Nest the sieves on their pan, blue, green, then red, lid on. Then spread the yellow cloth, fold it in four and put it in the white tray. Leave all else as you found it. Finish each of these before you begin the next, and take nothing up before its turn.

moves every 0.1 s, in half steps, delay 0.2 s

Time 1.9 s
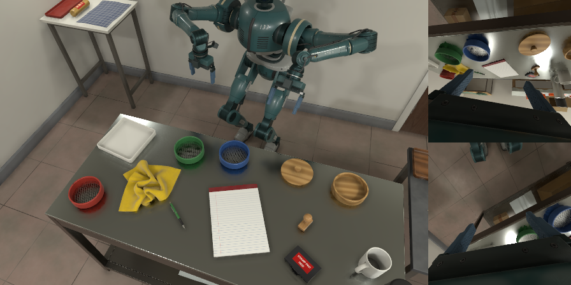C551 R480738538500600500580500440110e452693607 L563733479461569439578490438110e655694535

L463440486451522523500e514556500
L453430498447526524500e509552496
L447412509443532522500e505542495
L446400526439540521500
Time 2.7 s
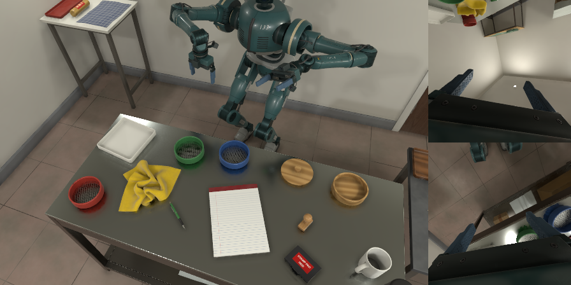C551 R480738538500600500580500440110e452693607 L544700482418496442553454428110e661713535

L462478604433550490500
L468504605434548483500
L473528600435544479500
Re500502500 L480552593436542473500e485516484
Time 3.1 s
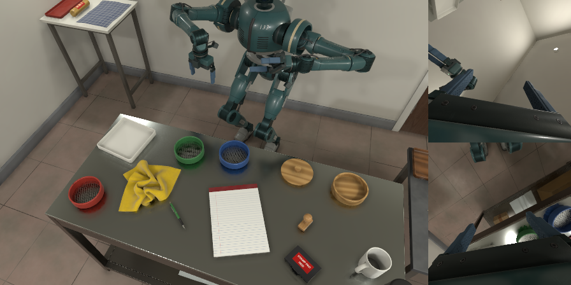C551 R480738538500600500580500440110e452693607 L535692503403481483526420446110e659718533

L490570579437540466500e485510484
L499582561438536462500e485508482
L505596542442530458500e485506482
L514598522444524457500e485502484
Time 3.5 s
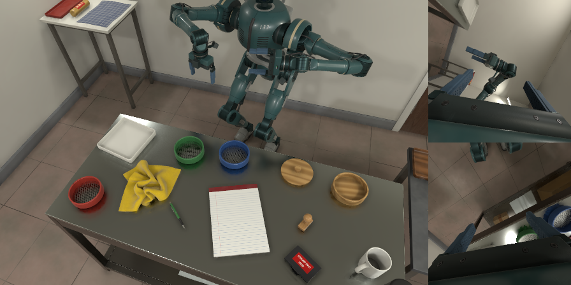C551 R480738538500600500580500440110e452693607 L532704522402504518494401488110e657721530

L521596502445520455500e485500482
L526592485449516454500e485500482
L531582470451510454500e485496482
L535572459453504455500e485498486
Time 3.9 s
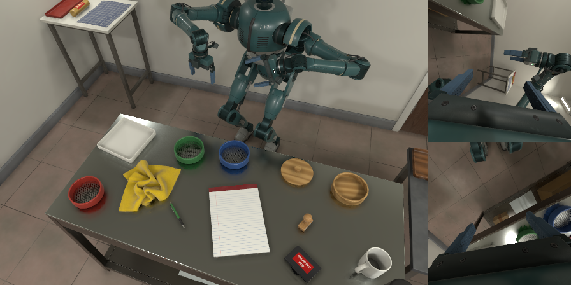C551 R480738538500600500580500440110e452693607 L535725525414545523463413532110e653722526

L540560448456500457500e487496486
L541548444460498460500e487492486
L540534442463496464500e486492488
L539524444465494466500e486494488
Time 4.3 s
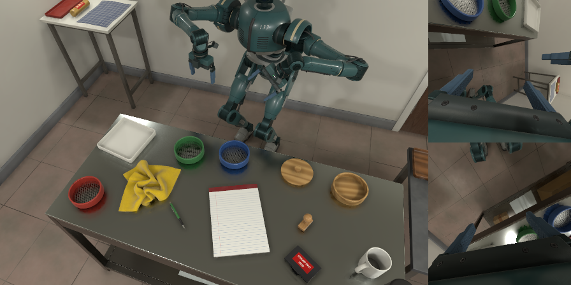C551 R480738538500600500580500440110e452693607 L543740516434575504440445558110e650721523

L537514447468492469500e488494488
L536506451473492474500e491492494
Re500498500 L533502458476492478500e493492495
L528500465478492481500e491494495
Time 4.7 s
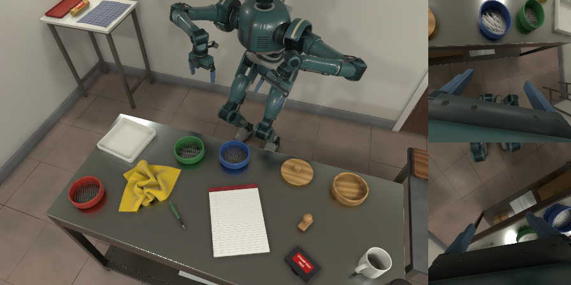C551 R480738538500600500580500440110e452693607 L551745503455587481427477564110e647720521

L523496471483492485500e493496497
L518496476488494488500e496492499
L511496484492496491500e497496496
L507498493495498497500
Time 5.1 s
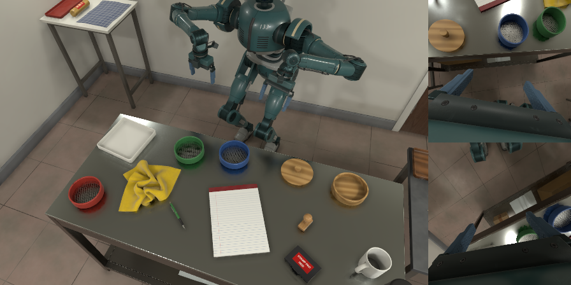C551 R480738538500600500580500440110e452693607 L557744496468588466421496562110e646718520

hold
L500500500
hold
hold
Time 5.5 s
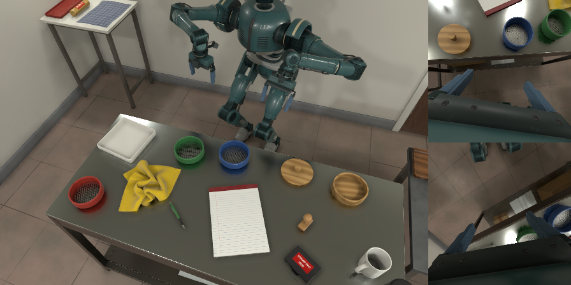C551 R480738538500600500580500440110e452693607 L558744494471588463421500561110e646718520

R488502514496526499460
R475504529492554499460
R464506539487568498460
R463506543487576498460
R463506543487578498460
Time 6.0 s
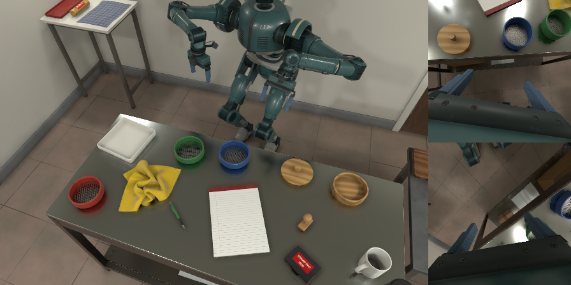C551 R476738542500600495561497421097e449693612 L558744495471588463421500561110e646718520

R463506543487578498462e475494565
R461506544487578496500e477496567
R461504544487578494500e479500567
R461506545485578495500e483502566
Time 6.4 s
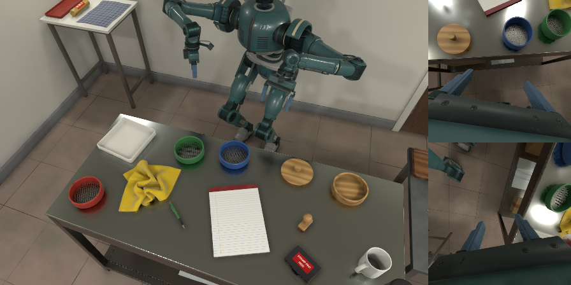C551 R468740552496599486507486401061e442692627 L558744495471588463421499561110e646718520

R463506545485578495500e485504566
R461506545484578491500e487508565
R461506544484576489500e491508565
R461506544481576487500e493516564
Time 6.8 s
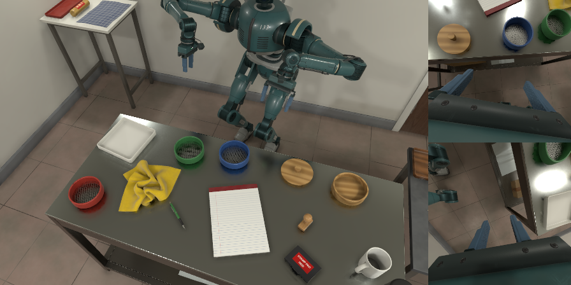C551 R459741561490597478451476416045e437693641 L558744494471588463421499561110e646718520

R461504544481576487500e493520566
R461506545479576485500e498522567
R463506543479574485500
R461506544477574484500
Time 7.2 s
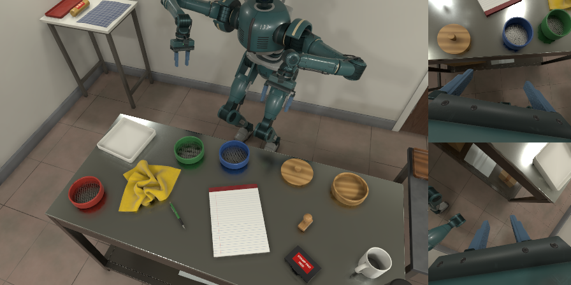C551 R451742571485595472412474461045e435696656 L558744495471588463421499561110e646718520

R461506544477574484500
R461506545477574484500
R461504544477572484500
R466504539479564485500
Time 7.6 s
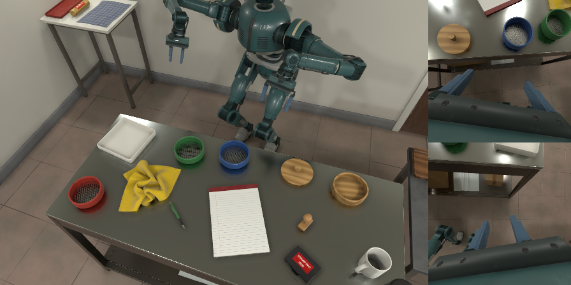C551 R442743581479591465403485519045e436703671 L558744495471588463421500561110e646718520

R473504531484550489500
R485502517491528494500
R495500505498510498500
R500500500
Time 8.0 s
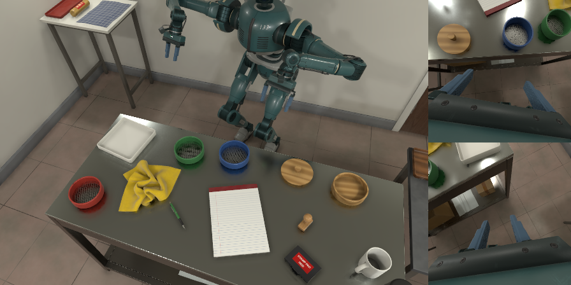C551 R435744588472588462419500559045e438709681 L558744495471588463421500561110e646718520

hold
hold
L481516473500500498460
L462532446500500500460
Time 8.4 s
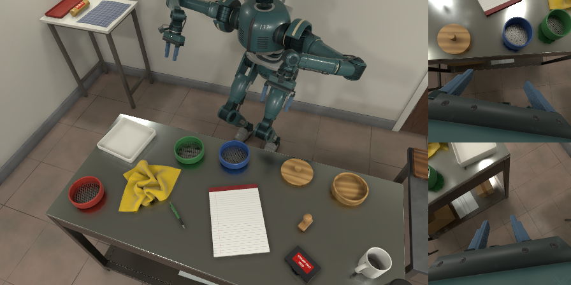C551 R435744588471588463420500561045e438709682 L558744495471588463421500561110e646718520

L451540430498502500460
L450542426498502500460
L448544424498502500460
L448544422496502503460e449508477
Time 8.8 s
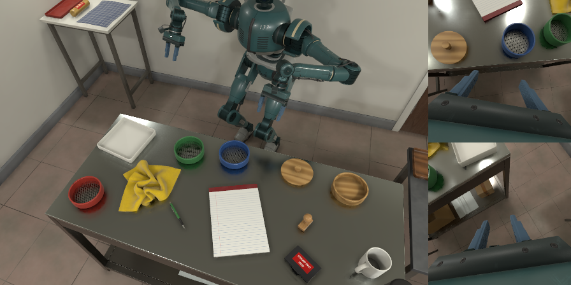C551 R435744588471588463420500560045e438709682 L550751483471588463421500561084e639720516

L446542422496502503463e443508478
L446540422
L448544424498502500500
L448544426
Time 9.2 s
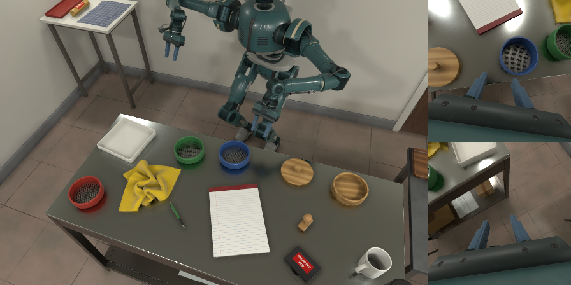C551 R435744588471588463420500560045e438709682 L539760466470588462422500563048e627722510

L454538433498502502500
L462530446
L478516467
L492504487
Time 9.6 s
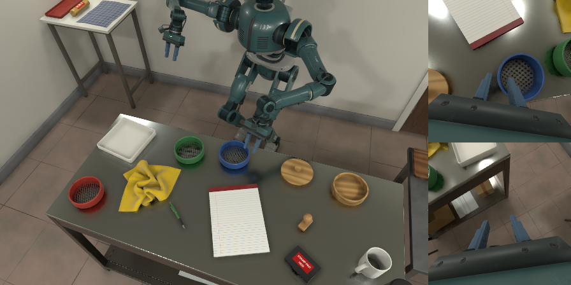C551 R435744588471588463420500560045e438709682 L528769450469587463423500564034e613726507

hold
L500500500498500500500
L500500500
hold
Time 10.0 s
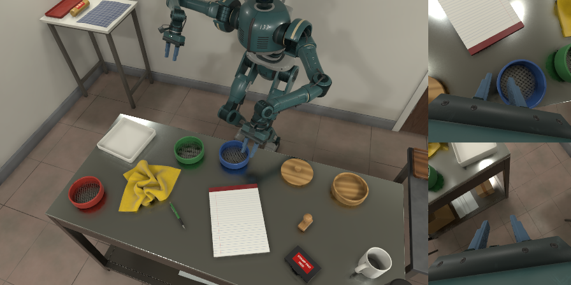C551 R435744588471588463420500560045e438709682 L526770448469587462423500564034e608727506

L498502498
L493522495
L488542492
L491548494
L493544497
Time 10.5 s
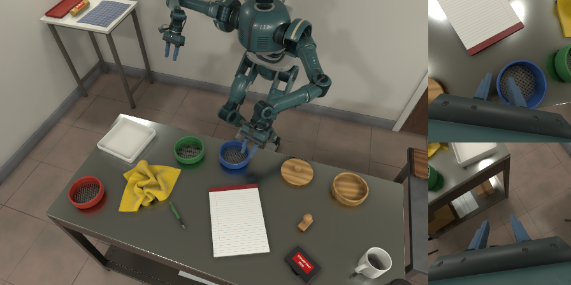C551 R435744589471588463420500560045e438709682 L526772447469587462423500564034e607728506

L498542498
L500538500
L500522500
hold
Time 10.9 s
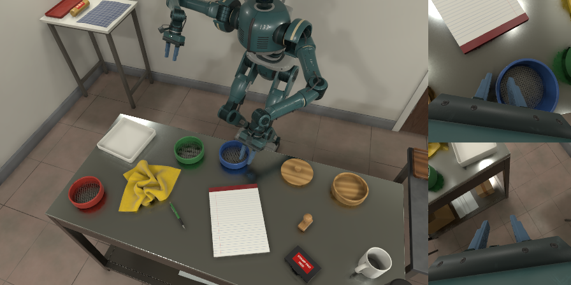C551 R435744588471588463420500560045e438709682 L524782446469587462423500564034e605732507

hold
L500500500500500500466
hold
hold
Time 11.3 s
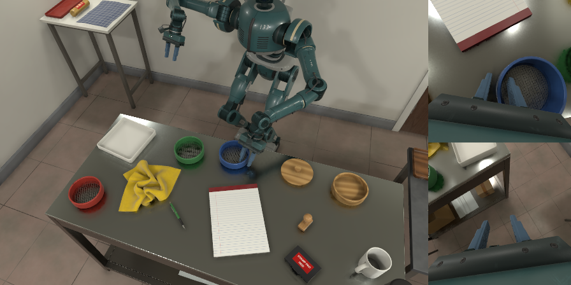C551 R435744588471588463420500560045e438709682 L524785446469587462423500564034e605733507

hold
hold
hold
hold
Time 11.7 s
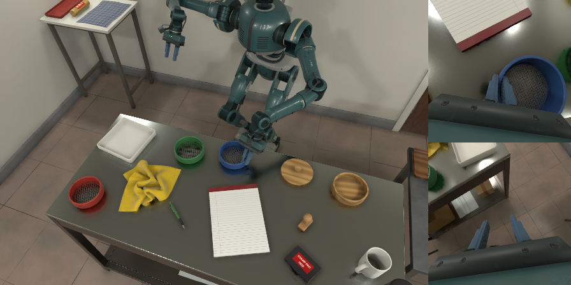C551 R435744588471588463420500560045e438709682 L524785446469587462423500564008e605733507

hold
L500472500
L500444500
L500420500
L500416500
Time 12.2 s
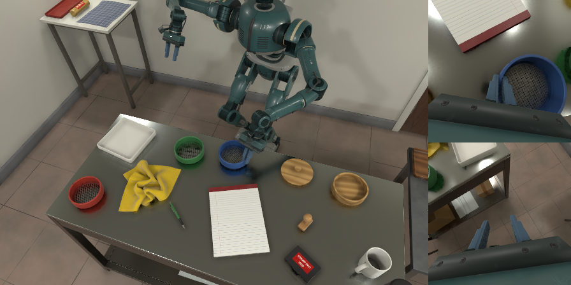C551 R435744588471588463420500560045e438709682 L524781446469587461423501564007e605733507

L498424500
L498444500
L500470500
hold
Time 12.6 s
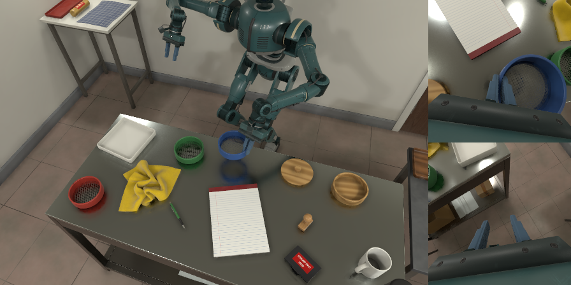C551 R435744588471588463420500560045e438709682 L524764446469587461423501564007e605726506

hold
hold
B502499503
B508496512
B517493525
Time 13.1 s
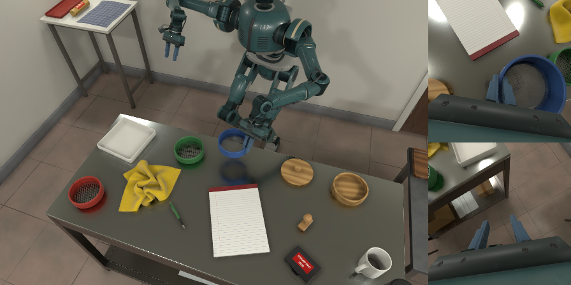C551 R435744588471588463420500560045e438709682 L524762446469587461423501564007e605725506

L498502498 B526489537
B534486548
B541483558
B545482566
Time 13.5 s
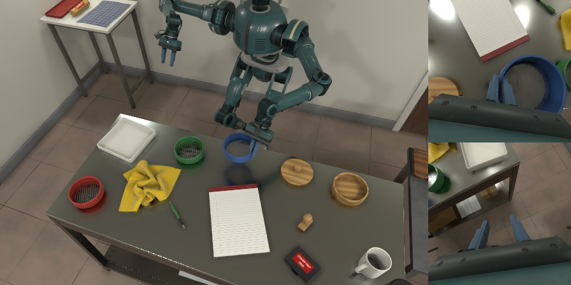C551 R431744573475588460415500553045e429709670 L532762439472587459418501557007e607725505

B549481572
B551480574
B553479575
B551480573
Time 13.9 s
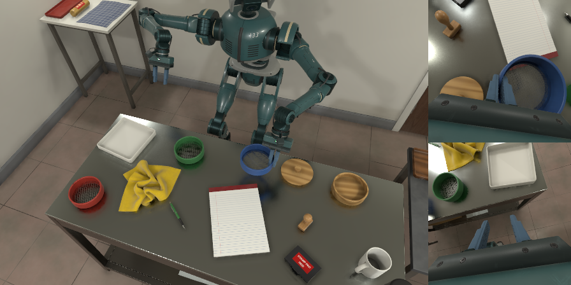C551 R427744535483588456406500535045e405709632 L553762425481587454408501539007e613725505

B548482569
B543483563
B537485554
B531487545
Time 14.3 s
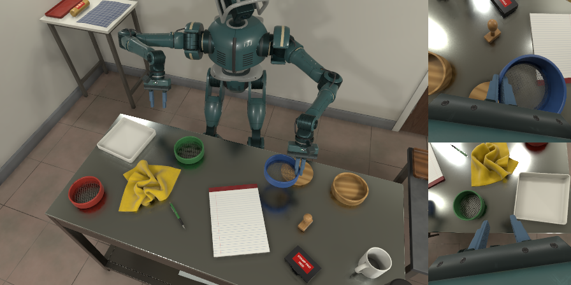C551 R430744494494588454401500513045e388709582 L578762414492587451402500517007e619725506

B523491533
B514494522
B505497509
hold
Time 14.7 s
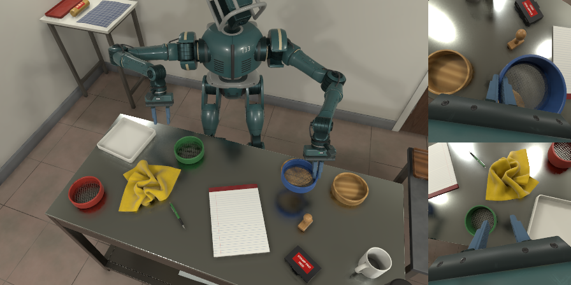C551 R437744471499588453400500501045e384709550 L593762411498587451400500505007e622725507

hold
hold
hold
hold
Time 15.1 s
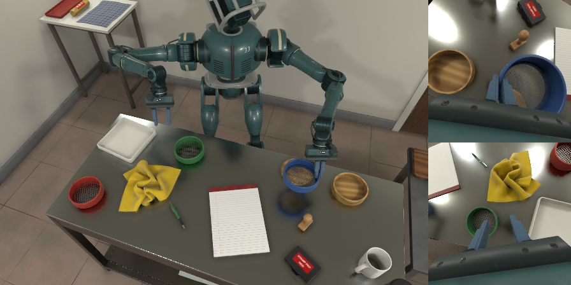C551 R437744471500588453400500500045e384709547 L594762411498587450400501504007e623725507

L527504500500488500500
L556512500500476500500
L575516498500470500500
L578516497500470500500
L579516500500468500500
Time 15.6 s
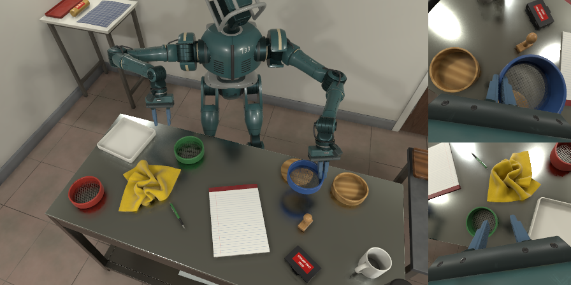C551 R437744471500588453400500500045e383709547 L600763411503587451400501495007e624725508

L580516501498466499500
L580516501498466499500
L579514500498468499500
L568512499500472500500
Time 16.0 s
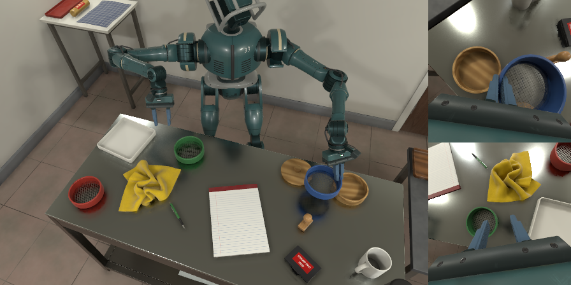C551 R437744471500588453400500500045e383709547 L618767411515587453404500471007e626726510

L554510500500478500500
L530504499500488500500
L512500499
L502498501498498499500
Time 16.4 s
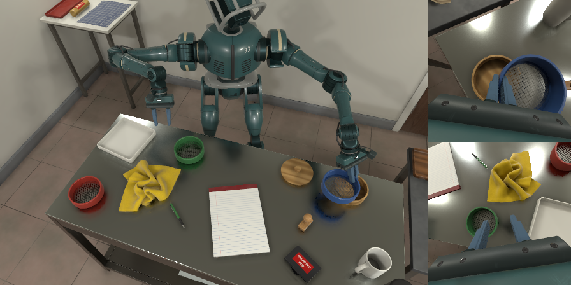C551 R437744471500588453400500500045e383709547 L633770411524587457413500452007e625726509

hold
L500500500
hold
L502500501
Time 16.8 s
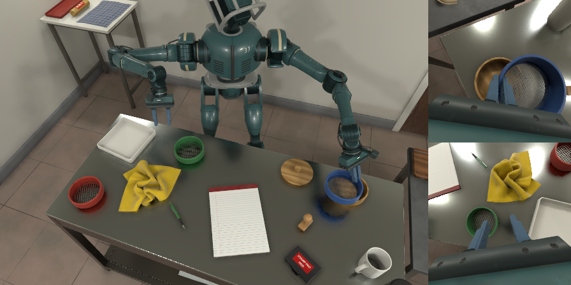C551 R437744471500588453400500500045e383709547 L634770411526586457414500449007e625727509

L520504513
L540508523
L550510525
L548512525
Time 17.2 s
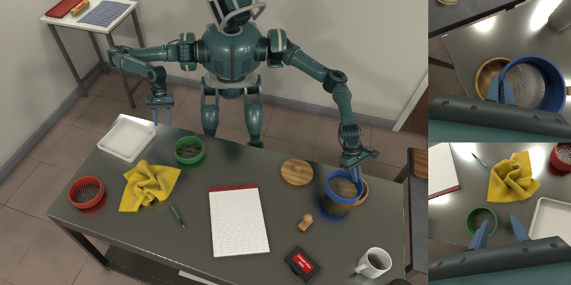C551 R437744471500588453400500500045e383709547 L636771412526586457414500449007e626727510

L535514520
L522516514
L511520505
L504520502
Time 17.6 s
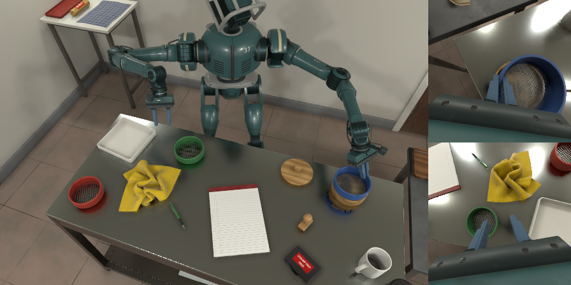C551 R437744471500588453400500500045e383709547 L646774417526586457414500449007e631728516

L500516500
L500510500
L500504500
hold
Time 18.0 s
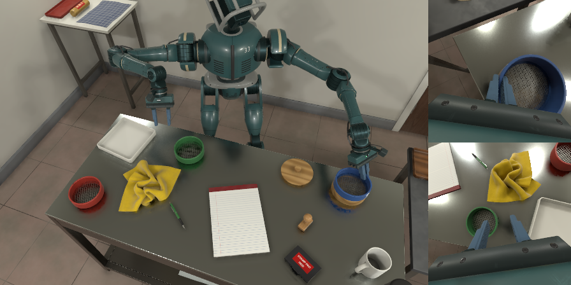C551 R437744471500588453400500500045e383709547 L647778417526586457414500449007e631729516

hold
L500502500500500500519
hold
hold
hold
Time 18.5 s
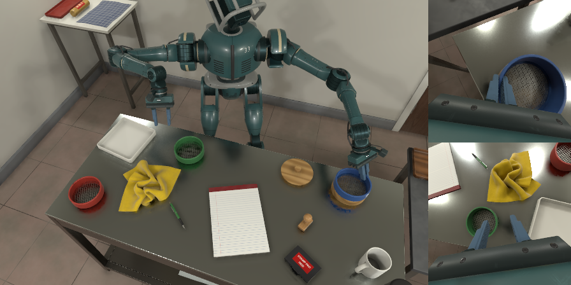C551 R437744471500588453400500500045e383709547 L647778418525587457414500449010e631729516

hold
hold
R487506486497500501489 L500482500
R460516464493502501500 L498448499
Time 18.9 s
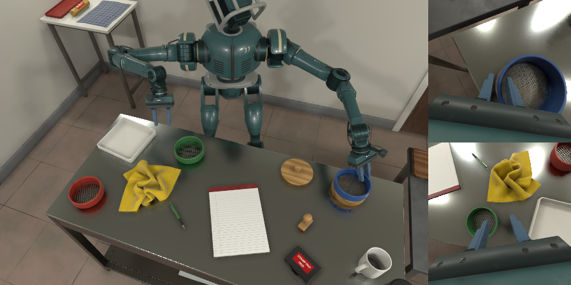C551 R437744471500588453400500500045e383709547 L647778418525587457414500449026e631730516

R438524446491506500500 L477432502500506500508
R429526437488506501500 L441442510500514500500
R425528435488504501500 L412462518500518500500
R425528435488504501500 L398480520500520500500
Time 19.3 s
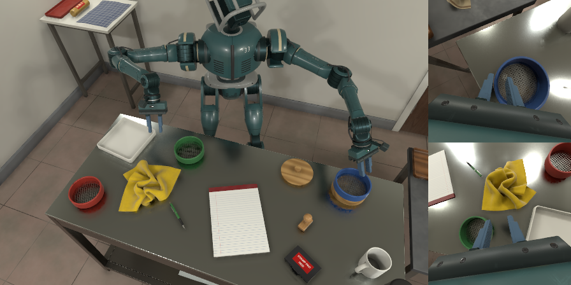C551 R428748462498586449400500503034e383711548 L643768418524586456412500452031e632726517

R424528432487506503500 L391488521502524501500
R426528433487506503500 L388492521502524501500e499492497
R426528433487506503500 L388492522500524500500
R424526432486506502500 L388494521500524500500
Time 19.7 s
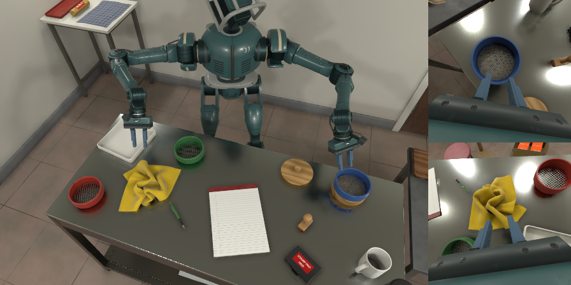C551 R412754447496581442400499506034e383714548 L621763422516586453406500467034e634725520

R426526433486506502500 L390498522502522501500
R426526433487506503500 L388498521502522501500
R426526433487504503500e515498463 L391498521502524501500
R426526433487504500500 L390500522501524503500
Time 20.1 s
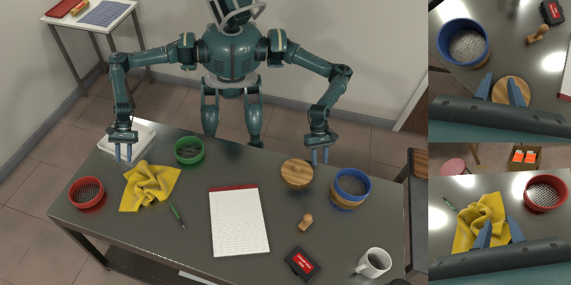C551 R396760432492576435401499511034e384714543 L596762427509586450401501484034e633725517

R426522433486506502500 L390502522499522502500
R426524433487506503500 L390504522500522500500e467498468
R430524435487506503500 L390506522500524500500
R436520440488504501500 L390506522500524500500
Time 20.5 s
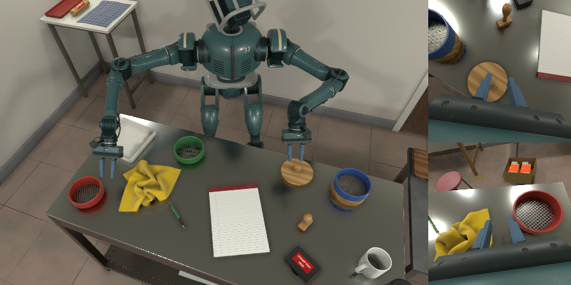C551 R380766418489569429401499514034e388716533 L572762432499586450400500501034e627726511

R456514459493504501500 L392508523502522501500
R480506481 L391510525502522501500
R496500494497500501500 L389510524500524500500
L389508524499524502500
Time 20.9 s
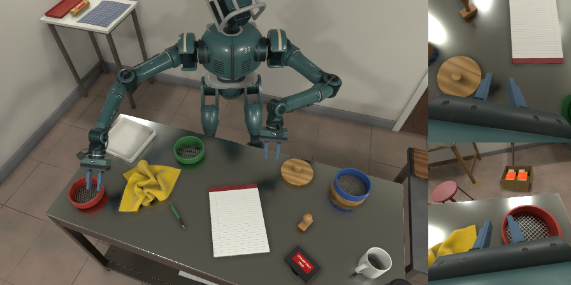C551 R368770407487565425401500517034e396722520 L548763437491587451402500519034e618726503

L389508524499524502500
L390510522500526500500
L389510524500526500500e430496474
L391510525500526500500e426500478
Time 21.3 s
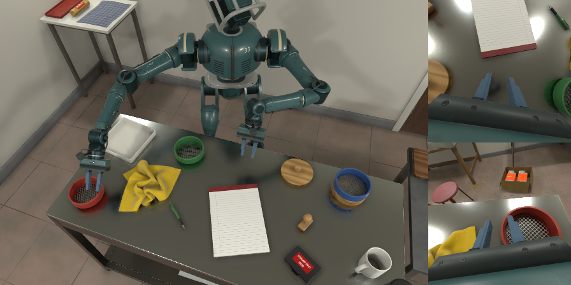C551 R368770407487564425401500517034e396723519 L523765442482587453407500536034e604728496

L392510523499528502500e426504482
L390510522501530503500
L389512524502532501500
L391512525500532500500
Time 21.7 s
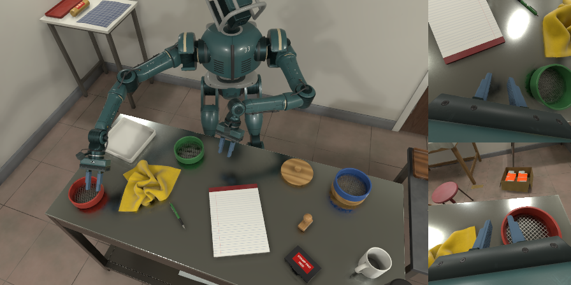C551 R368770407487564425401500517034e396722519 L499768447473587458416500555034e588728490

L398512524499530502500
L414508519499526502500
L442506513500518500500
L473502504
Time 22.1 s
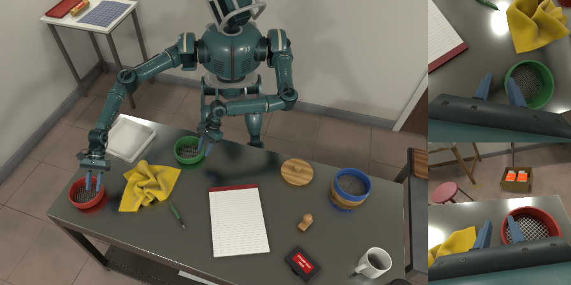C551 R368770407487564425401500517034e396722519 L476770452464587466431500573034e570729489

L495500502
L501500498499500502500
L501500498
hold
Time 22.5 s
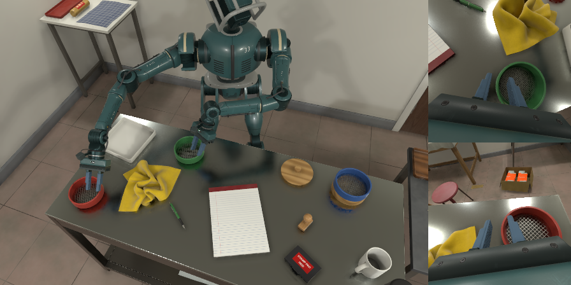C551 R368770407487564425401500517034e396722519 L470771453462587468435500576034e563730490

hold
L498520499
L496542500
L496548500
L497544501
